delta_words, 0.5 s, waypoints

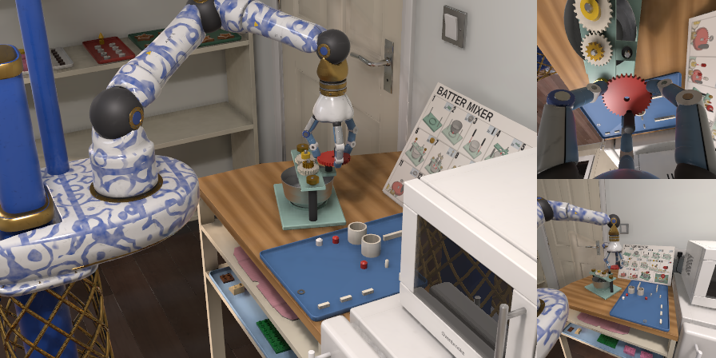R 116 779 1639, 0 100 -2, 93 -1 -37, 63, tips 0 -39 146, 35 20 147, -34 20 146. Base. Camera 1753, -2 45 89, 100 4 0

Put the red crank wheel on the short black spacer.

R left 8 up 6 away 20 cw 9 close 15t500511498i486492496m514491496 B500500500
